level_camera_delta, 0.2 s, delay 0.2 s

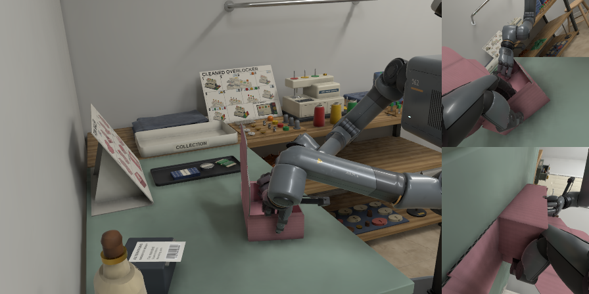R 82 547 1106, -87 50 5, -6 0 -100, 0, tips 16 37 108, 24 51 109, 6 45 64, -14 43 56. L 119 535 890, -9 98 17, 1 18 -98, 23, tips 17 -31 122, 26 -71 125, 6 -70 124, -13 -41 62. Base. Camera 581, -2 33 94, 100 5 0

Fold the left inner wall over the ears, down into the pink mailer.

R497510501502500503500t506519489i499483487m500500500r500500500 L498516496491499484482t500498500i500506499m500504499r500501501 B500500500
